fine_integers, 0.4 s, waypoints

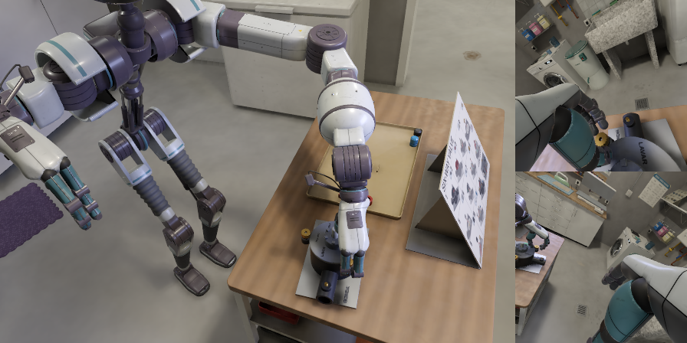R 496 -455 1293, 0 0 -100, 100 0 0, 119, tips 21 -14 152, 30 130 154, 6 130 155. L 859 -65 921, -1 0 -100, -67 74 1, 30, tips 21 -32 153, 34 -83 154, 9 -83 154. Base. Camera 1124 -569 1795, -52 49 -69, 76 64 -12
49599,-45514,129305,-22214,-22212,-18,11900,2129,-1357,15191,2993,12959,15360,575,13026,15452,85894,-6458,92086,11201,-29261,-88,3010,2141,-3236,15290,3406,-8308,15437,901,-8265,15422,0,0,0

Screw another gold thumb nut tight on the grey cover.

49578,-45484,129313,-22220,-22214,-10,11900,2124,-1353,15192,2996,12954,15362,572,13022,15453,85846,-6354,91998,18795,-25077,-67,2978,2123,-3271,15288,3408,-8369,15439,900,-8273,15419,-1,-1,1
